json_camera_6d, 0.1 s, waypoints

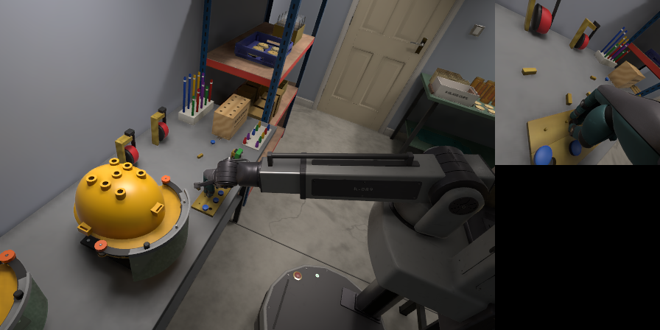R -144 101 1008, -18 74 65, -32 -67 67, 6, tips 15 38 122, 23 59 122, 6 58 123, -8 29 70, -16 30 60. Base. Camera 782, 18 -74 -65
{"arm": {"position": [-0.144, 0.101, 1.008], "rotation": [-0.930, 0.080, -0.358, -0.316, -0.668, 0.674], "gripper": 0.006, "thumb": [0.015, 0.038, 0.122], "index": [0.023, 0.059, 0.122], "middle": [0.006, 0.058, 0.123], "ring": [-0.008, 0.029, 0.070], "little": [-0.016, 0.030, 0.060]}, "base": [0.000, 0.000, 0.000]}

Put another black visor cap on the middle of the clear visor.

{"arm": {"position": [-0.139, 0.092, 0.986], "rotation": [-0.930, 0.080, -0.358, -0.316, -0.668, 0.674], "gripper": 0.000, "thumb": [0.016, 0.048, 0.118], "index": [0.023, 0.057, 0.122], "middle": [0.006, 0.053, 0.121], "ring": [-0.008, 0.028, 0.066], "little": [-0.016, 0.031, 0.057]}, "base": [0.000, 0.000, -0.001]}
